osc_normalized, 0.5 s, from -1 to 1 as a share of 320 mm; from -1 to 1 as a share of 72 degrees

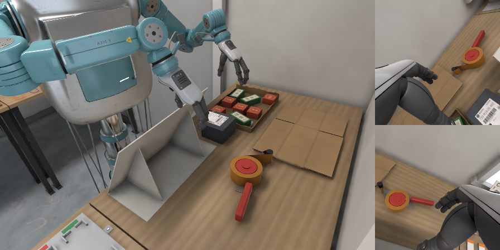R 483 64 309, -24 22 -94, 97 1 -25, 77, tips 15 1 124, 21 92 125, 4 93 125. L 344 390 267, 0 0 -100, -100 0 0, 96, tips 15 12 123, 21 -106 124, 4 -106 125. Base. Camera 897 -275 645, -65 51 -57, 65 76 -6

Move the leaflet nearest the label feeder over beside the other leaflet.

[-0.178, 0.010, 0.012, 0.287, 0.319, -0.024, 0.25, 0.000, 0.054, 0.001, 0.000, -0.046, 0.000, 0.000, -0.052, 0.000, 0.000, 0.000, 0.000, 0.000, 0.000, 0.000, -1.00, 0.000, 0.000, 0.000, 0.000, 0.000, 0.000, 0.000, 0.000, 0.000, 0.000, 0.000, 0.000]
